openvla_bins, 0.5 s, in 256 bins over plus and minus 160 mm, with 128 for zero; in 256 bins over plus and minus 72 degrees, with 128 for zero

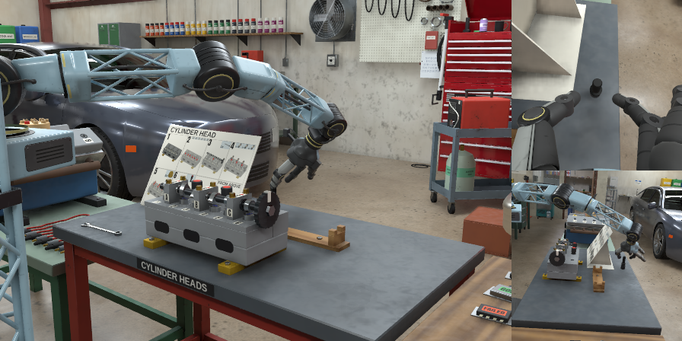R 90 32 1821, -49 66 57, 61 -20 76, 57, tips 0 -41 176, 30 125 157, 0 39 178, -30 125 157. Camera 524, 0 -98 -21

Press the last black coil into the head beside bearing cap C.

129 147 133 129 128 128 95 128 128 128 128 128 128 128 128 128 128 128 128
